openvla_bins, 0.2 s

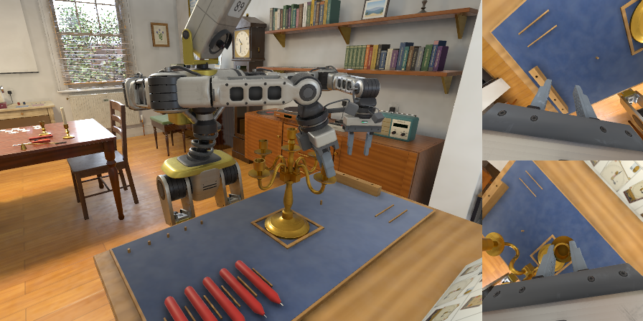R 210 20 677, 37 83 43, 13 41 -90, 26. L 398 -32 941, 1 94 35, -99 -3 13, 43. Base. Camera 1316, -1 -94 -35

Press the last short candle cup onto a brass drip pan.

129 133 128 133 127 132 1 128 128 128 128 128 128 99 128 128 128
